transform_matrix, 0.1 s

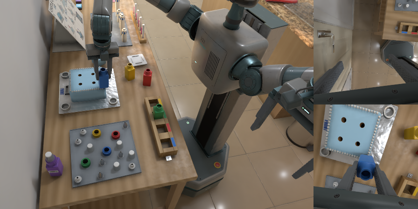R 566 -169 1012, 6 -1 -100, -99 10 -6, 43. L 348 523 1305, 0 0 -100, 0 -100 0, 128. Base. Camera 768 632 1767, -35 -55 -75, -89 45 9
right matrix: -0.102 -0.993 0.057 0.566 -0.995 0.101 -0.013 -0.169 0.007 -0.058 -0.998 1.012; gripper: 0.043
left matrix: 1.000 0.001 -0.002 0.348 0.001 -1.000 -0.001 0.523 -0.002 0.001 -1.000 1.305; gripper: 0.128
base: 0.000 0.000 0.000

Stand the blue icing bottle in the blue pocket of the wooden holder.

right matrix: -0.119 -0.992 0.045 0.540 -0.993 0.119 -0.009 -0.104 0.003 -0.046 -0.999 1.013; gripper: 0.038
left matrix: 1.000 0.001 0.000 0.348 0.001 -1.000 -0.001 0.523 0.000 0.001 -1.000 1.304
